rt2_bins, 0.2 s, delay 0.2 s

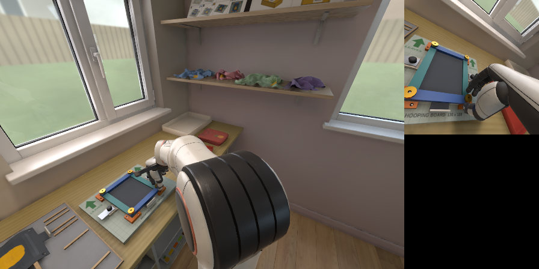R 560 -118 867, -1 1 -100, 99 -12 -1, 30, tips 21 41 177, 34 92 178, 8 92 178, -14 57 94, -30 55 84. Base. Camera 8 94 1452, 64 -59 -49, -68 -73 0

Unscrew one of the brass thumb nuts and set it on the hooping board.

0 128 129 128 128 129 103 199 128 128 128 128 128 128 128 128 128 128 128 128 128 128 128 128 128 128
